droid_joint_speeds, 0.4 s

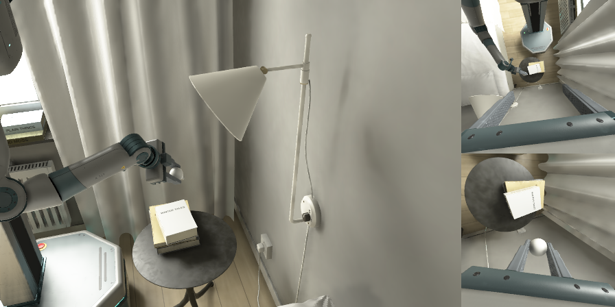R joints 1 31 -19 106 47 -58 36, 543 -208 842, 45 47 -76, 13 81 58, 43. L joints 134 6 -99 77 -46 97 -110, 521 -53 1505, 0 0 -100, 0 100 0, 128. Torso joints 891. Camera 448 -1287 1621, 21 81 -55, 96 -27 -1

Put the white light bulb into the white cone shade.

[-0.28, 0.35, 0.30, 0.20, 0.51, 0.65, -0.53, 0.69, 0.00, 0.00, 0.00, 0.00, 0.00, 0.00, 0.00, 0.00, 0.000]
